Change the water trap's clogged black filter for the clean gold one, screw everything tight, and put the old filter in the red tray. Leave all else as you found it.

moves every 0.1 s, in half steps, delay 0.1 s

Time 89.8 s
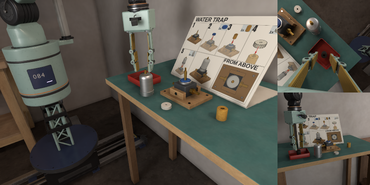C525 R497558452501600500408501539056e442369471

R539430440501504501500
R549444424501504501500
R556462415501504501500
R558476410499506501500
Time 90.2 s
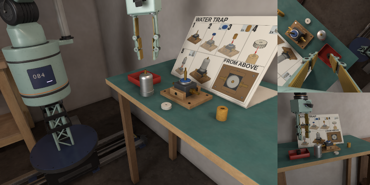C525 R506543439500600501409500541056e438367466

R558484407497506500500
R559492406499506499500
R561498405499506499500
R562502406497506497500
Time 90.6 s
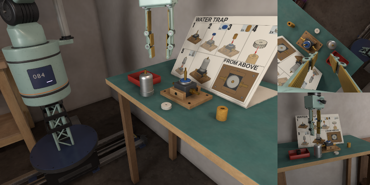C525 R518540420499600502410498545056e443376455

R562504406497506497500
R559508406497506497500
R561512405496506499500
R559512406494506497500
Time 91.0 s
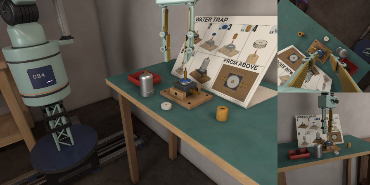C525 R531540400499600502412498548056e450388445

R559516406496506496500
R559522406496506496500
R561532408497506497500
R558540413497506497500
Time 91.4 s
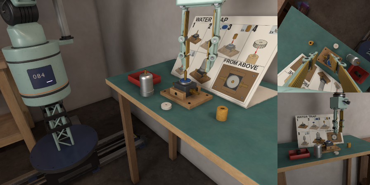C525 R543543381498600501415498552056e457406434

R551554423496506496500
R542564437496504496500
R529564458496504496500
R516554476
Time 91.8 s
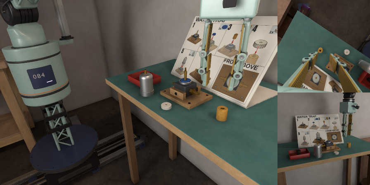C525 R553554366498600502416497555056e464426425

R506538492
R501526499
R500514500
hold
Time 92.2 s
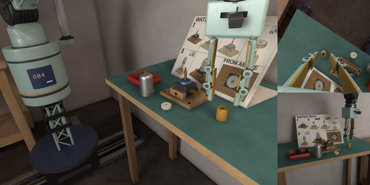C525 R554561365499600501417499556056e464429424

R500500500
hold
R500504500500500500492
R501514499
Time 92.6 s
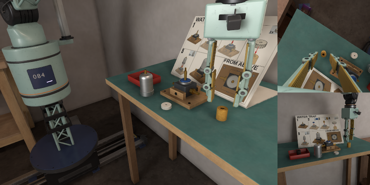C525 R554561365500600500417500556056e464428424

R503526497
R501538499
R501540499
R500536500
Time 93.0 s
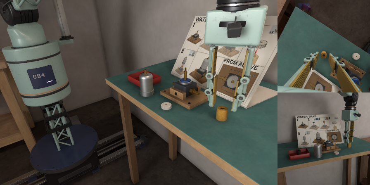C525 R554567364499600501417499556048e466433423

R500526500
hold
R500502500
hold
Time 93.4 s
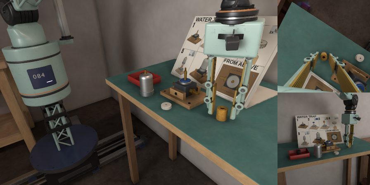C525 R554571364500600500417500556048e466435423

hold
R500498500500500500460
R500498500500500500460
R500500500500500500460
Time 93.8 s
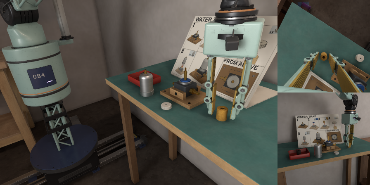C525 R554571364500600500417500556048e466434423

R500500500500500500460
R500500500500500500468
hold
R500492500
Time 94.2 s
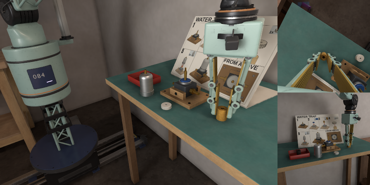C525 R554571364500600500417500556029e466434423

R500478500
R499454504
R494430511
R487416527500502500500
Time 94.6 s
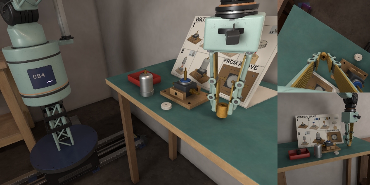C525 R554565365500600500417500556029e464428425

R478412546
R472420563500504503500
R466430574
R463440583503504503500
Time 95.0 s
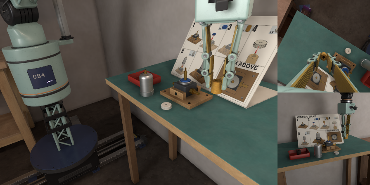C525 R549548375502600498418502558029e458407434

R461450589
R461458589504504504500
R462466590
R464480580504502504500
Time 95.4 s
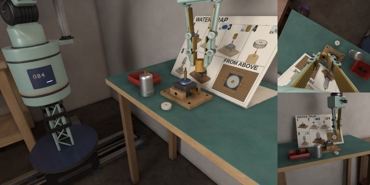C525 R541538393502600498420503560029e451390446

R472500563503502503500
R482516539
R493522518504502504500
R497516506
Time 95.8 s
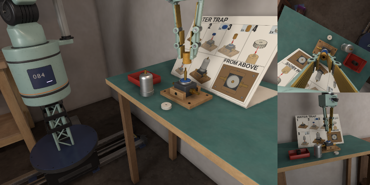C525 R536538405501600499420501561029e450386450

hold
hold
R500498500
hold
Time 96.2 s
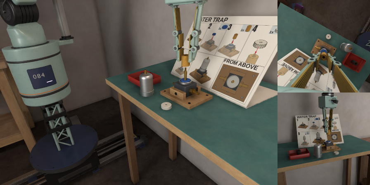C525 R536540405500600500421500561029e451386450

R501506501
R501518501
R501528501
R500532500
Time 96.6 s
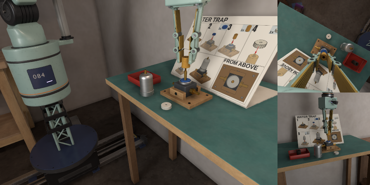C525 R536543405500600500421500561029e452388449

R500530500
R500532500
R500530500499500499500
R500528500
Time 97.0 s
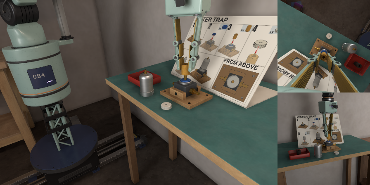C525 R536550405500600500421500561029e454392448

R499524501
R500518500
R500510500
hold
